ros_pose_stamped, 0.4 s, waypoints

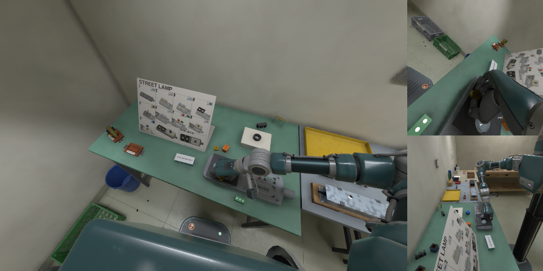R 330 -27 894, 1 1 -100, 0 100 1, 10, tips 16 29 106, 17 64 108, 7 44 63, -10 41 57, -21 41 52. Base. Camera 124 11 1510, 56 12 -82, 20 -98 0
pose: {position: {x: 0.3303, y: -0.0270, z: 0.8943}, orientation: {x: 0.000, y: 1.000, z: 0.007, w: 0.003}}
gripper: {position: 0.0104}
thumb: {thumb_x: 0.0163, thumb_y: 0.0291, thumb_z: 0.1064}
index: {index_x: 0.0174, index_y: 0.0644, index_z: 0.1082}
middle: {middle_x: 0.0066, middle_y: 0.0445, middle_z: 0.0631}
ring: {ring_x: -0.0096, ring_y: 0.0413, ring_z: 0.0571}
little: {little_x: -0.0215, little_y: 0.0406, little_z: 0.0516}
base: {forward: 0.0000, left: 0.0000, turn_left: 0.000}

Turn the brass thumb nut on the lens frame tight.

pose: {position: {x: 0.3304, y: -0.0282, z: 0.8941}, orientation: {x: 0.068, y: 0.998, z: 0.009, w: 0.002}}
gripper: {position: 0.0000}
thumb: {thumb_x: 0.0184, thumb_y: 0.0425, thumb_z: 0.0998}
index: {index_x: 0.0205, index_y: 0.0482, index_z: 0.0997}
middle: {middle_x: 0.0066, middle_y: 0.0449, middle_z: 0.0630}
ring: {ring_x: -0.0101, ring_y: 0.0418, ring_z: 0.0563}
little: {little_x: -0.0211, little_y: 0.0406, little_z: 0.0514}
base: {forward: 0.0000, left: 0.0002, turn_left: 0.000}
